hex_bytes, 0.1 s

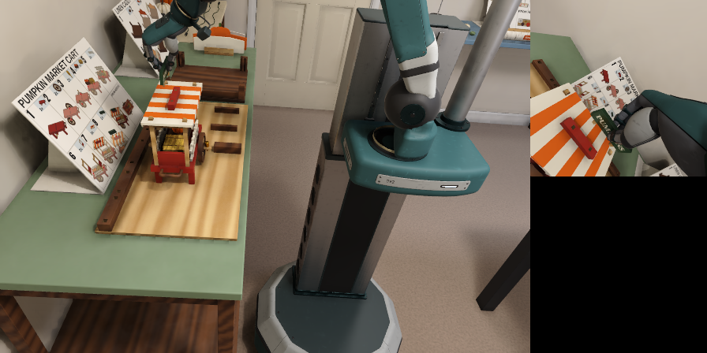R -219 388 880, -2 96 28, -100 1 -10, 3, tips 15 38 125, 20 56 125, 4 55 126. Base. Camera 1501, 5 63 77, 100 -8 0

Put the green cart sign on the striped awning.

83B7DC874800800800FFF800800800800800800800800800800800800
